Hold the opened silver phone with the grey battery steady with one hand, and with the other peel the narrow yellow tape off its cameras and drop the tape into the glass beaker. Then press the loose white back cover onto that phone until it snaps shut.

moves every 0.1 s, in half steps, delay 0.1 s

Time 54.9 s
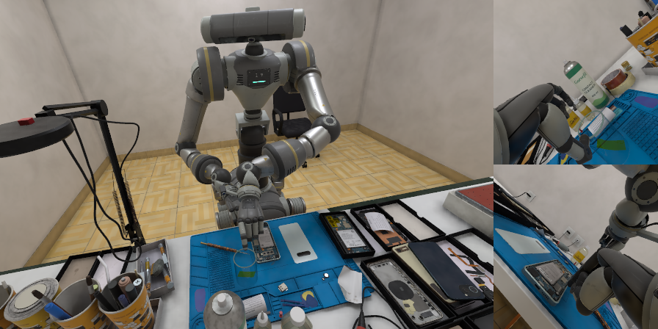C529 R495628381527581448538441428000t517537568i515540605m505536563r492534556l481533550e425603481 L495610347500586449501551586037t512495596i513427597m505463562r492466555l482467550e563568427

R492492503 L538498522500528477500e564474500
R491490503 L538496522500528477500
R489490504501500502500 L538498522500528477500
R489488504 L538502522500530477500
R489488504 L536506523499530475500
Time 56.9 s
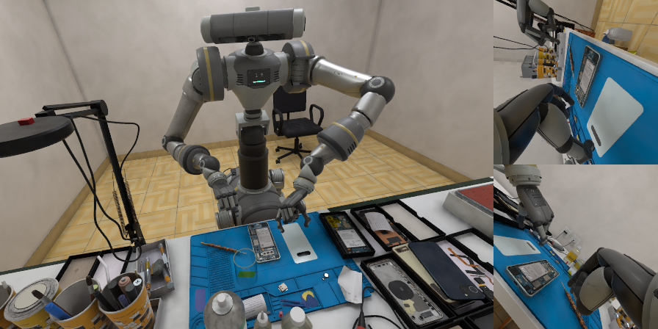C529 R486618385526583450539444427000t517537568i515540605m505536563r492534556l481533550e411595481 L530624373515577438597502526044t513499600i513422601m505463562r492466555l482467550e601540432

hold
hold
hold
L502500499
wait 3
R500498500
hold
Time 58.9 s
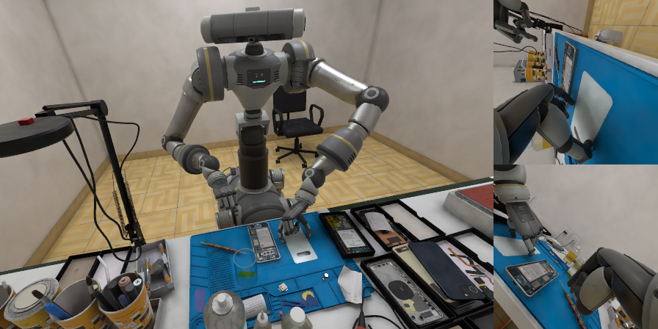C529 R486617385526583450539444427000t517537568i515540605m505536563r492534556l481533550e411595481 L532634371515577437598498521044t513499600i513422601m505463562r492466555l482467550e599548432

hold
L500506500
L500516500
L500520500i501500500
L502520499
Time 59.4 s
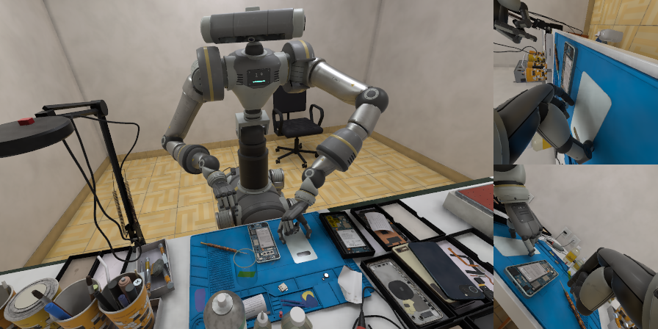C529 R486617385526583450539444427000t517537568i515540605m505536563r492534556l481533550e411595481 L532635372514576437598499521044t511499600i511422601m505463562r492466555l482467550e599549432

hold
Lt504500500
Li504500501
Lt505500500
Li505499502
Lt506499501
Li506499502
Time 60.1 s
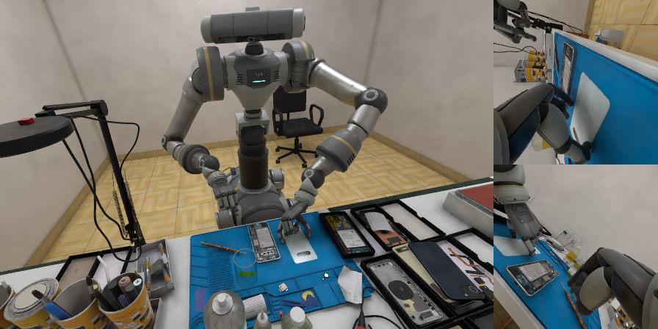C529 R486617385526583450539444427000t517537568i515540605m505536563r492534556l481533550e411595481 L531635372514576437598499521044t510500600i511423601m505463562r492466555l482467550e599549433

Lt503495496i503503496
Lt502495494i502504494
L502520499t502495494i501505494
Lt503494500i502509501l500500499
L499514504t503489500i502515500m500500498r500500498l500500498
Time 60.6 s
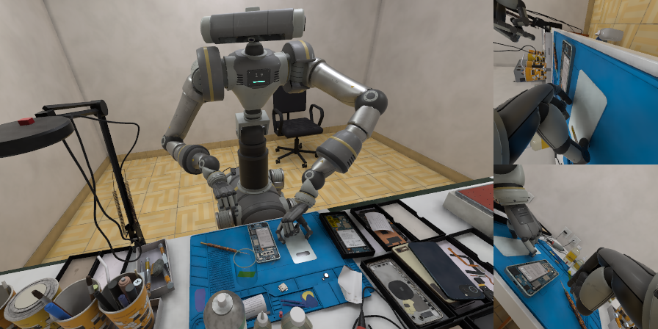C529 R486617385526583451539444427000t517537568i515540605m505536563r492534556l481533550e411595481 L532636371515576437598499521040t510495595i511421595m505463562r492466555l482467550e599550433

L502516506t503486499i503519499m500500497l501500498
L503520503t503486498r500500497l501500498
Lm500500497l501500498
L504522505r500500498
Lm500500497r500500498l500500498
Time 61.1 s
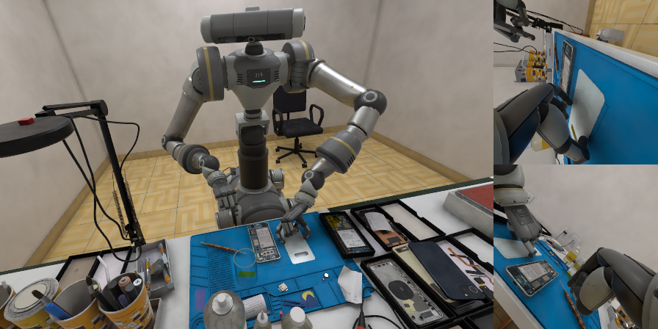C529 R486617385526583450539444427000t517537568i515540605m505536563r492534556l481533550e411595481 L531636371514576436598500521037t510493595i511423596m505463558r492466552l483467547e599551433

Lr500500498l500500498
hold
L504522505m500500498r500500498l500500498
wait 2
L506518504m500499498r500499499l500499499
L506510504
L504496505
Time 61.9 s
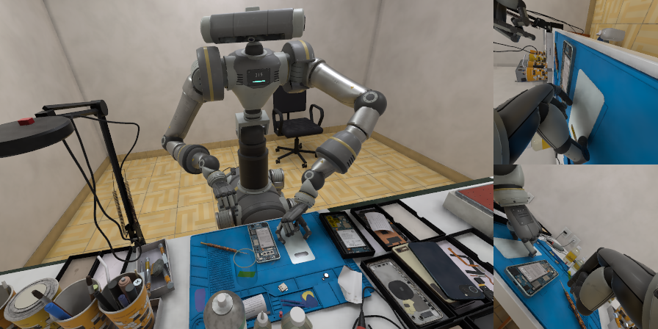C529 R486617385526583450539444427000t517537568i515540605m505536563r492534556l481533550e411595481 L531636371514576436598500521037t509493595i511423596m505463554r492466549l482467544e599551433

L504480505
L496462501r499499499l500499499
L485454499
L454470502
R500504500 L422490503502502499500
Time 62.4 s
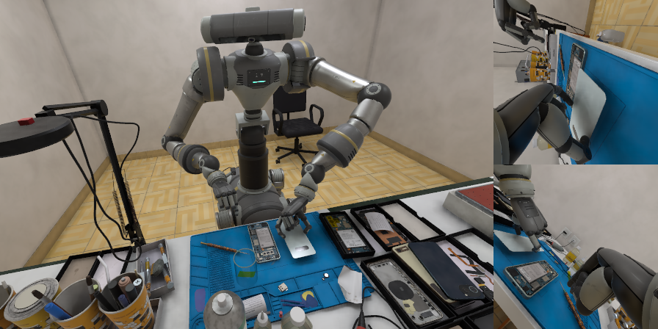C529 R486617385526583450539444427000t517537568i515540605m505536563r492534556l481533550e411595481 L530629371515576437598499521038t512494595i512425596m505462553r491465548l482465543e600544431

L407500502502504499500e428500460
L409502501t500486498r500499499e428504465
L429510503500502500500e446520481
L452518503e469534496
L477516500e489532504
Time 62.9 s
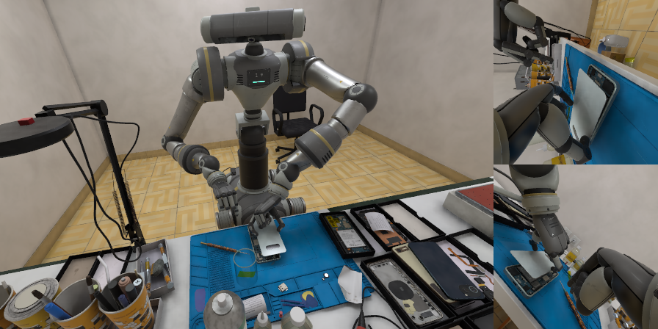C529 R486617385526583450539444427000t517537568i515540605m505536563r492534556l481533550e411595481 L509628372513577437598498519038t512494596i512425596m505462553r491464547l482465543e584544423

L492512501e500524506
L501508502e504514505
Le503506501
L500502500
hold
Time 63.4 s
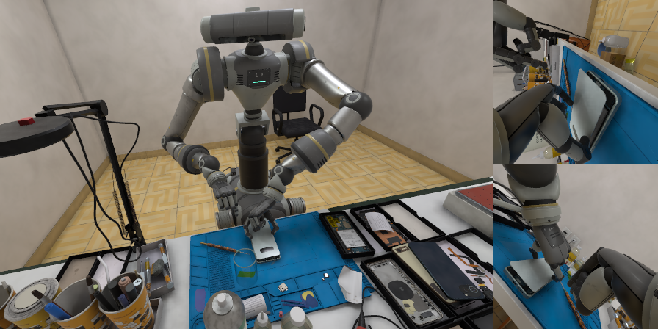C529 R486617385526583450539444427000t517537568i515540605m505536563r492534556l481533550e411595481 L506631372513577437598498519038t512494596i512425596m505462553r491464547l482465543e583549424

Lt499486498
hold
hold
hold
L500504500498500501500
L502506499
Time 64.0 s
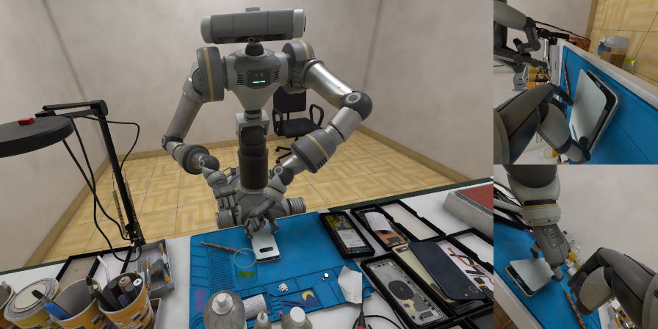C529 R486617385526583450539444427000t517537568i515540605m505536563r492534556l481533550e411595481 L506631372513577437598498519038t510494595i512425596m505462553r491464547l482465543e583549424

L504510499498500501500
L501510497496500501500
L501508497
L502504499
L500502500
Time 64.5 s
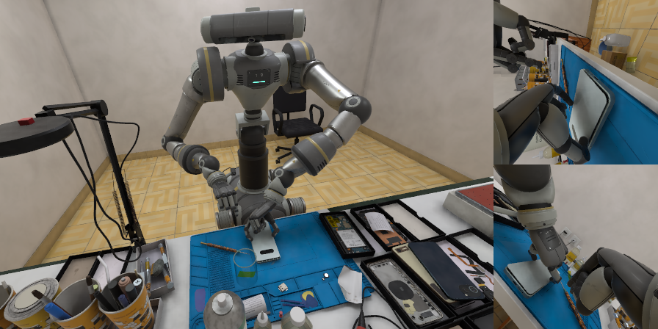C529 R486617385526583450539444427000t517537568i515540605m505536563r492534556l481533550e411595481 L506633372513575436598499519038t510494595i512425596m505462553r491464547l482465543e584553425

Lt503490499
Lt502511500i499489500m500501507r500502506l501502506
hold
hold
Lm500500505r500500502
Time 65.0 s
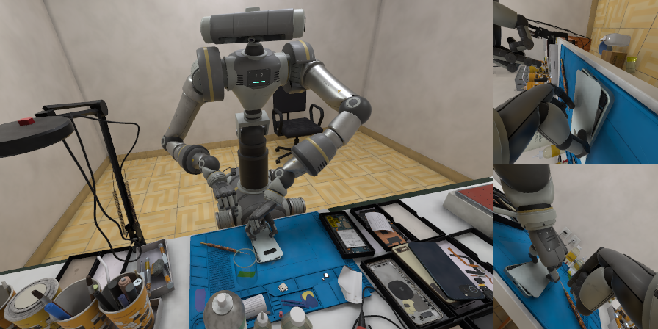C529 R486617385526583450539444427000t517537568i515540605m505536563r492534556l481533550e411595481 L506633372513575435598500519029t512489594i513431595m505463558r492466551l482467547e584553425

Lm500500503r500500502l500500502
Lt500504505i500496505
Lt500506507i500494507r500500502
L500500500501498502500
Li500498503
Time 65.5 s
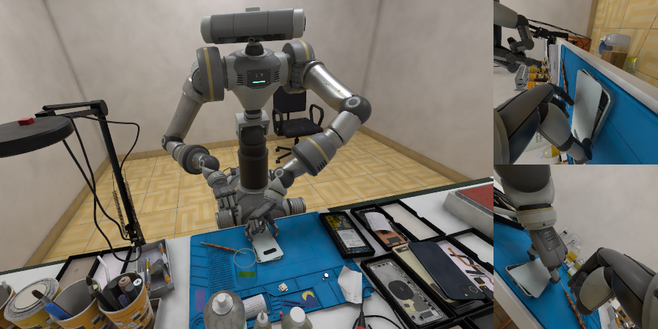C529 R486617385526583450539444427000t517537568i515540605m505536563r492534556l481533550e411595481 L506633372513575436598500519043t512498599i512422600m505463562r492466555l482467550e584553425

Li500499502
Lt499500500i500500501
hold
Lt501500500
Lt501500500i500501500
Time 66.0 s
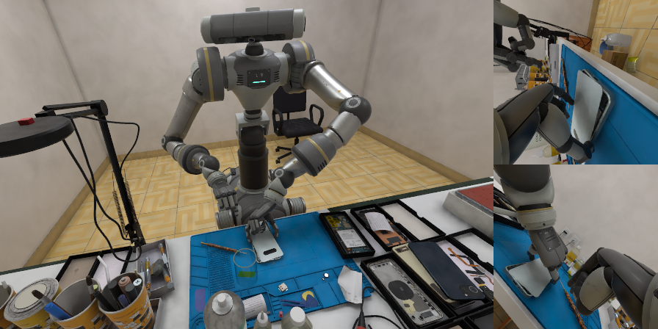C529 R486617385526583450539444427000t517537568i515540605m505536563r492534556l481533550e411595481 L506633372513576436598500520045t511500601i512420602m505463562r492466555l482467550e584553425

L502498499
hold
hold
Li501502499
L500498500
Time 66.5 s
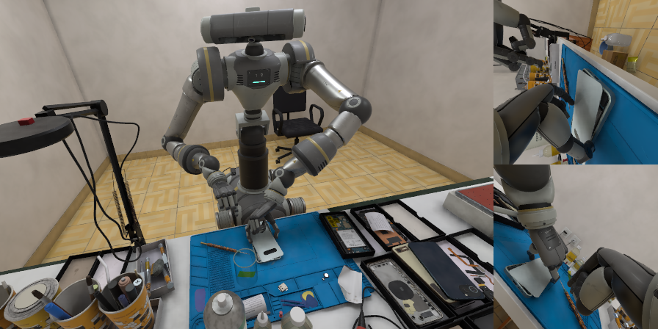C529 R486617385526583450539444427000t517537568i515540605m505536563r492534556l481533550e411595481 L507632372513576436598500520045t512500601i512421602m505463562r492466555l482467550e584553425

L500492500
L499486503
R502500499 L501478504i500499500
R509502495503500501500 L513460506
R520506486505500502500 L531446510
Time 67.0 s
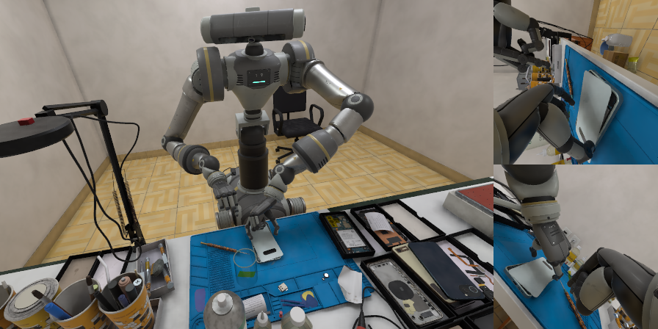C529 R486617385526583451539444427000t517537568i515540605m505536563r492534556l481533550e411595481 L507629372513576436598500520044t513500601i513422601m505463562r492466555l482467550e585551425

R539512473510500505500 L559446521
R557520462516500509500 L583454529e577448531
R572524452519500510500 L595462533
R575526449521500510500 L596470535
R555528463515500507500 L590476535
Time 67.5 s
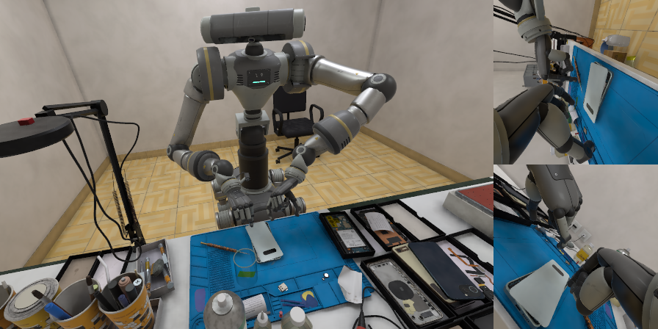C529 R500622376520590462542456420000t517537568i515540605m505536563r492534556l481533550e421600466 L526616379513576436598500520045t513500601i513422601m505463562r492466555l482467550e602538431

R527530482508500505500 L577478529
R509526495 L552482521
R502516499 L532490512
L515498505
hold
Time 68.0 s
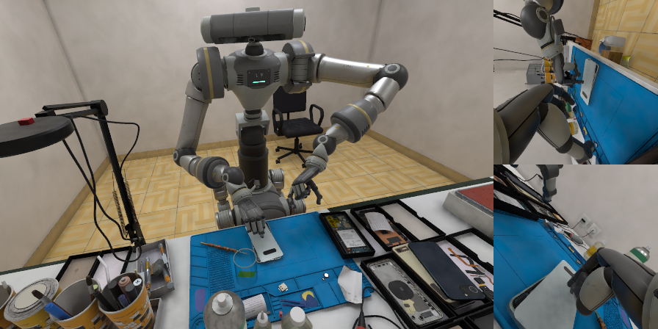C529 R505628372517593467544463418000t517537568i515540605m505536563r492534556l481533550e429602459 L541611385512576436598500520045t513500601i513422601m505463562r492466555l482467550e617533444

hold
hold
hold
R500502500 L498506490502500499500t500501501i499498502
L494512479t502505503i499497504
R499504498 L487524460504500501500t502507503i500493503
